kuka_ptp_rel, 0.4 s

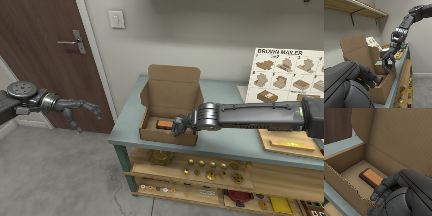R joints 97 30 -115 106 58 -40 91, 515 8 79, -16 35 -92, 97 20 -9, 9, tips 14 30 104, 20 52 104, 6 50 105, -11 47 102, -23 49 92. L joints 60 79 -66 92 149 -69 -51, 443 302 172, -26 -56 -79, -58 74 -33, 61, tips 12 -3 105, 18 -76 105, 3 -76 105, -10 -77 102, -23 -78 91. Torso joints 674. Base. Head 7 42. Camera 137 13 551, 73 10 -67, 13 -99 0

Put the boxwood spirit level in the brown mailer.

R: PTP_REL {A1 5.84, A2 11.80, A3 -1.98, A4 3.68, A5 9.96, A6 0.36, A7 -13.12}
R: GRIP(38.3)
R: SET_thumb({thumb_x -0.3, thumb_y -7.7, thumb_z 0.0})
R: SET_index({index_x -1.4, index_y 6.7, index_z 0.3})
R: SET_middle({middle_x -1.6, middle_y 8.4, middle_z 0.0})
R: SET_ring({ring_x -0.1, ring_y 9.7, ring_z 0.0})
R: SET_little({little_x 0.0, little_y 12.1, little_z 0.2})
L: PTP_REL {A1 -0.03, A2 -0.06, A3 -0.03, A4 -0.05, A5 -0.02, A6 0.03, A7 -0.04}
L: GRIP(61.1)
